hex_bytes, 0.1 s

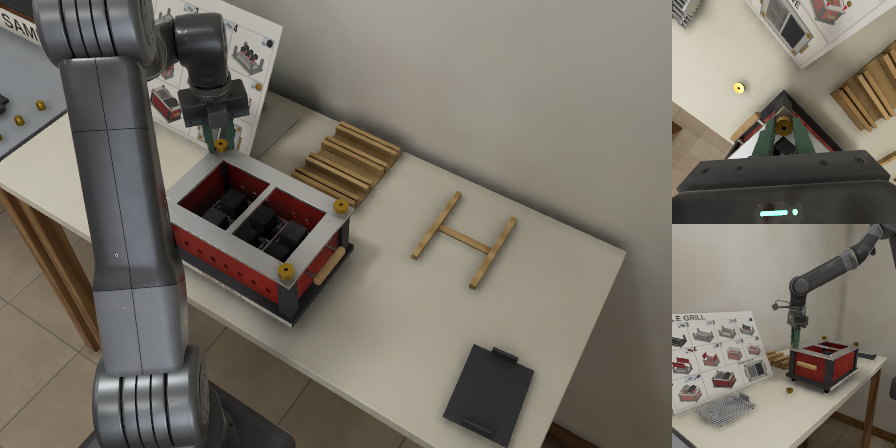R -195 828 848, 0 100 0, 95 0 31, 25. Base. Camera 984, 1 78 63, 100 -2 0

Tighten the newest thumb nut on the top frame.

800800800800800800FFE800800800
